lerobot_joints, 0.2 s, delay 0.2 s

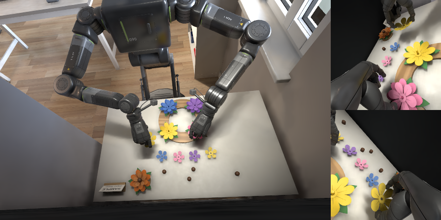R joints 69 24 -85 97 -144 69 -117, 510 -12 99, 0 -1 -100, 96 27 0, 38, tips 15 10 124, 15 82 126, 6 44 69, -10 41 61, -22 40 55. L joints 73 59 -94 102 73 -37 6, 480 229 83, -1 0 -100, -76 65 1, 45, tips 15 -6 124, 15 -89 125, 6 -43 74, -10 -40 66, -22 -39 59. Torso joints 311. Base. Camera 786 154 868, -49 -8 -87, 4 99 -12
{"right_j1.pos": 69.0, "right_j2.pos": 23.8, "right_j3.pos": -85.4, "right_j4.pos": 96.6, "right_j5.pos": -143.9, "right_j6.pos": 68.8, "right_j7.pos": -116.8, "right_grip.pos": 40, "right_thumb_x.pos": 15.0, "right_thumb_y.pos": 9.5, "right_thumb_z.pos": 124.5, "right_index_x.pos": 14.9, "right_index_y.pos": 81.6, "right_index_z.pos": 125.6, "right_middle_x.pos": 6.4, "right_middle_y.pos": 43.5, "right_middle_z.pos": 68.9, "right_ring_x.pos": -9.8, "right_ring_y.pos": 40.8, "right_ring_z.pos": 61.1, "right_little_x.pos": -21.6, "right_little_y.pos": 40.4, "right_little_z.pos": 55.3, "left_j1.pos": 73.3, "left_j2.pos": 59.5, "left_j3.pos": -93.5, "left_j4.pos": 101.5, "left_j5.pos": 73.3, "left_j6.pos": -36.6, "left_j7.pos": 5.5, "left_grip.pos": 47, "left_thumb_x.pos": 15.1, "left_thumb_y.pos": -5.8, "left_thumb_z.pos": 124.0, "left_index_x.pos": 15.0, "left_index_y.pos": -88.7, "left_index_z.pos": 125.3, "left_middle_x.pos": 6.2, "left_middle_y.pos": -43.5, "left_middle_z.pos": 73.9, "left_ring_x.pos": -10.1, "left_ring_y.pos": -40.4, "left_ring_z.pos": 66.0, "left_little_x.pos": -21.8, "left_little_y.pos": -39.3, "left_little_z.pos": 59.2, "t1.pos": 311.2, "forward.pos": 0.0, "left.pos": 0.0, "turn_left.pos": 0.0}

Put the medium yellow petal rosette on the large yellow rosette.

{"right_j1.pos": 68.9, "right_j2.pos": 17.1, "right_j3.pos": -88.3, "right_j4.pos": 97.7, "right_j5.pos": -142.6, "right_j6.pos": 65.8, "right_j7.pos": -122.5, "right_grip.pos": 24, "right_thumb_x.pos": 15.9, "right_thumb_y.pos": 13.8, "right_thumb_z.pos": 124.4, "right_index_x.pos": 15.2, "right_index_y.pos": 77.3, "right_index_z.pos": 125.5, "right_middle_x.pos": 6.4, "right_middle_y.pos": 43.5, "right_middle_z.pos": 69.5, "right_ring_x.pos": -9.9, "right_ring_y.pos": 41.0, "right_ring_z.pos": 61.1, "right_little_x.pos": -21.4, "right_little_y.pos": 40.4, "right_little_z.pos": 55.3, "left_j1.pos": 73.6, "left_j2.pos": 53.9, "left_j3.pos": -91.7, "left_j4.pos": 84.7, "left_j5.pos": 70.7, "left_j6.pos": -37.2, "left_j7.pos": 16.0, "left_grip.pos": 47, "left_thumb_x.pos": 15.0, "left_thumb_y.pos": -6.5, "left_thumb_z.pos": 124.0, "left_index_x.pos": 15.1, "left_index_y.pos": -88.7, "left_index_z.pos": 125.2, "left_middle_x.pos": 6.2, "left_middle_y.pos": -43.5, "left_middle_z.pos": 73.9, "left_ring_x.pos": -10.2, "left_ring_y.pos": -40.4, "left_ring_z.pos": 66.2, "left_little_x.pos": -21.6, "left_little_y.pos": -39.2, "left_little_z.pos": 59.1, "t1.pos": 311.5, "forward.pos": 0.0, "left.pos": 0.0, "turn_left.pos": 0.0}
